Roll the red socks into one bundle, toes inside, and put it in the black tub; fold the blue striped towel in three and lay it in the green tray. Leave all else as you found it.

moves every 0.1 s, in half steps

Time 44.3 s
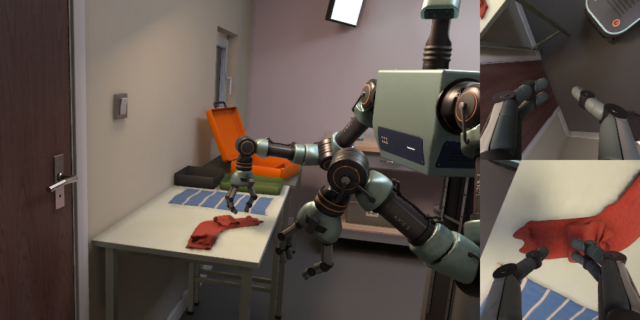C511 R508622638498600499410497456034t500474645i512525646m488525647e587567645 L533594461471591529573540445036t500527645i512474646m488474647e617582437

R568546525502496494500
R545548515
R521544507
R506528502502500500500
hold
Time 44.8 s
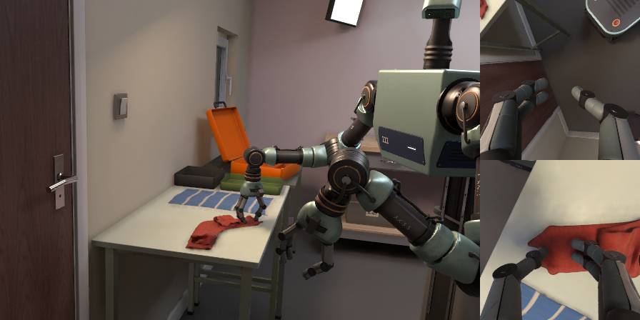C511 R515631640500600500411500454034t500474645i512525646m488525646e595566648 L533594461471591529573540445036t500527645i512474646m488474647e617582437

hold
hold
R502506500t500504500i500497500m500496500
R498506498t500505500i500496500
R496506496m500496500
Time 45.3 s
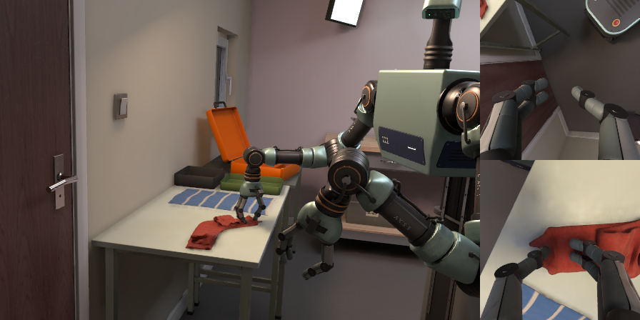C511 R515631640500600500411500454028t500477645i512522646m488522646e594567647 L533594461471591529574540445036t500527645i512474646m488474647e617582437

R498506498t500504500i500496500m500496500
R498506498t500504501i500497501m500496501
R496506498t500504501i500497501
R496506496t500504500i500497500m500496500
R496506496t500505500i500496500m500495500
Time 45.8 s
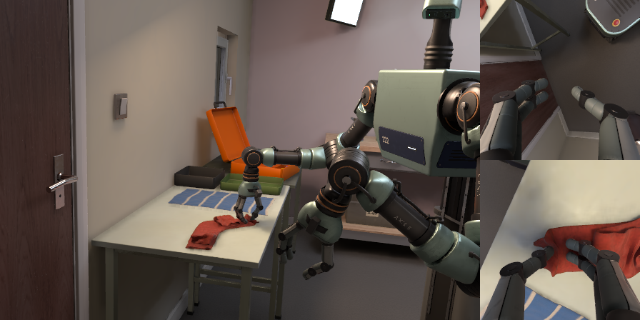C511 R513631639500600500411500454016t500483645i512516646m488516646e593568645 L533594461471591529573540445036t500527645i512474646m488474647e617582437

R496506496t500505500i500496500
R496506496t500505500m500496500
R496506496t500504501i500497501m500496501
Rt500504501i500497501m500496501
R498506498t500504501i500497501m500496501
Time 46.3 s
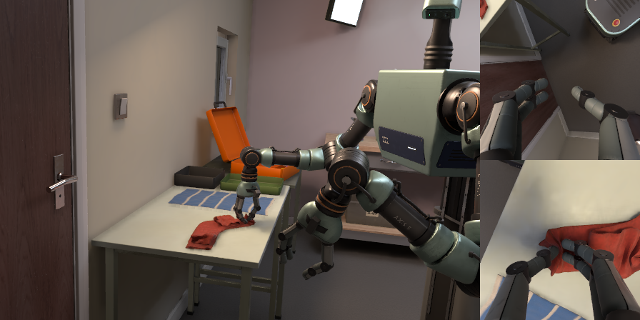C511 R512631639500600501411500454003t500490646i512510646m488510647e591569644 L533594461471591529573540445036t500527645i512474646m488474647e617582437

Rt500505500i500496500m500495500
R502508500t500506500i500495500m500495500
R502504500t500501500i500495500m500494500
R496480498t500500499i500494500m500498499
R487454493500502498500i500493499
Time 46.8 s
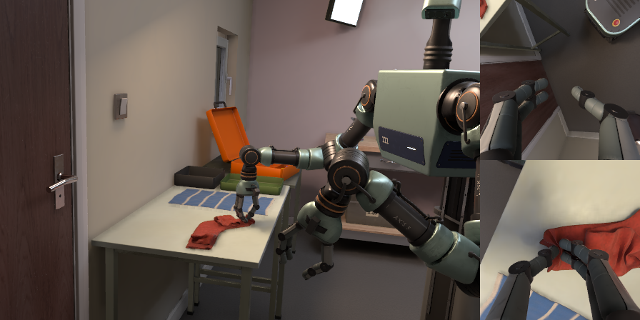C511 R511628638500600500411500454000t500490647i512506648m488507647e591569644 L533594461471591529574540445036t500527645i512474646m488474647e617582437

R469442486502504494500i500493499
R454448479505506488500t500516493i500490495m500488495
R448478476510506477500t500527485i500482489m500479490
R446502474514506467500t500535477i500476484m500473485
R456516475511504463500
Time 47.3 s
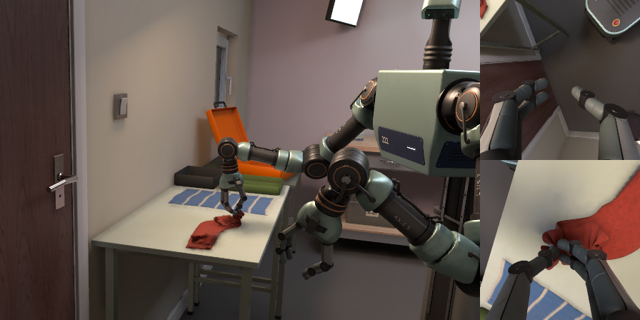C511 R499622633519598506411520460000t500491646i512504646m488505646e571571628 L533594461471591529574540445036t500527645i512474646m488474647e617582437

R471518482506502468500
R483518491504500470500
R490514495502500476500
hold
hold
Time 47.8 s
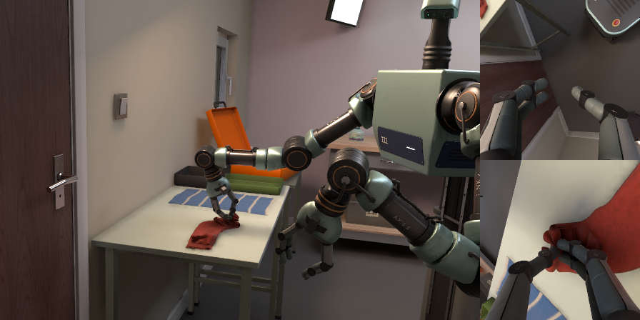C511 R496626631539592508417539461000t500491646i512504646m488504646e551562614 L533594461471591529574540445036t500527645i512474646m488474647e617582437

hold
hold
hold
hold
R502500500
hold
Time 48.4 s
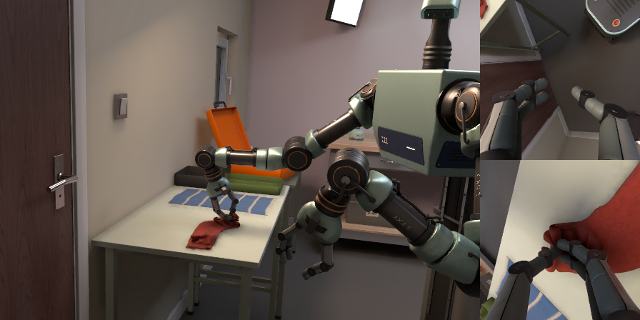C511 R496626631538592508416538461000t500491646i512504646m488504646e552563614 L533594461471591529574540445036t500527645i512474646m488474647e617582437

hold
hold
R490498495t500533478
R479498489t500525484i500484490m500483490
R473496484t500505494i500502497m500501497
R475496486t500486499i500518500m500517500
